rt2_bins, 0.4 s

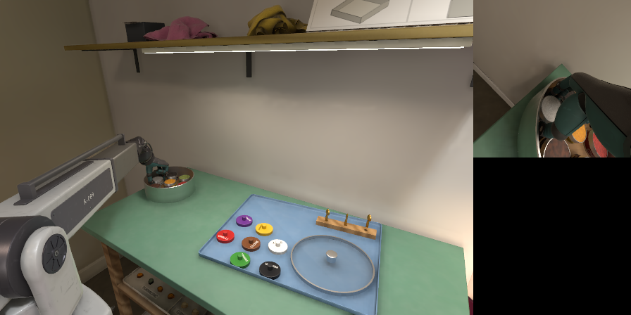R 804 250 36, 0 0 -100, 99 -10 0, 49, tips 16 12 122, 24 77 123, 7 77 123, -7 29 65, -17 31 56. Base. Camera -137 -440 586, 88 29 -38, 31 -95 -3

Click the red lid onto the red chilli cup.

0 128 128 159 128 128 128 75 127 124 128 128 134 128 128 135 128 127 130 136 127 128 135 128 128 128
